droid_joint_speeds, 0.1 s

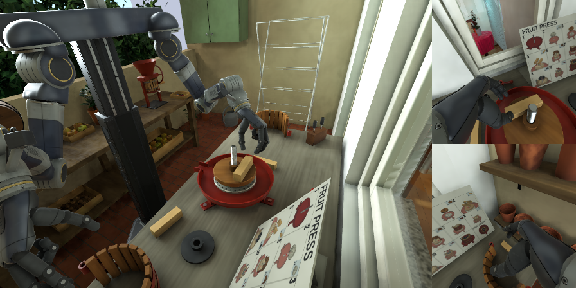R joints 65 31 -40 106 32 -84 51, 512 -359 240, 36 50 -79, 67 -73 -15, 82, tips 15 0 125, 24 103 125, 6 91 125, -10 40 66, -21 39 60. L joints 59 29 -69 107 28 -69 40, 519 158 176, 11 -41 -90, -98 -19 -3, 35, tips 15 -22 124, 24 -71 126, 6 -72 126, -10 -42 64, -21 -39 59. Torso joints 660. Base. Camera 841 -332 563, -60 60 -53, 74 66 -8

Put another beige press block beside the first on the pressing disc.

[-0.07, -0.27, -0.09, -0.26, -0.65, 0.23, 0.21, 0.21, 0.000, 0.038, 0.000, 0.000, 0.000, 0.000, 0.000, -0.015, 0.000, 0.000, 0.000, 0.000, 0.000, 0.000, 0.000, 0.14, 0.36, 0.06, 0.00, 0.60, -0.10, -0.69, 0.64, 0.000, 0.000, 0.000, 0.000, 0.000, 0.000, 0.000, 0.000, 0.000, 0.000, 0.000, 0.000, -0.005, -0.001, 0.010, 0.000, 0.000, 0.000, 0.00]
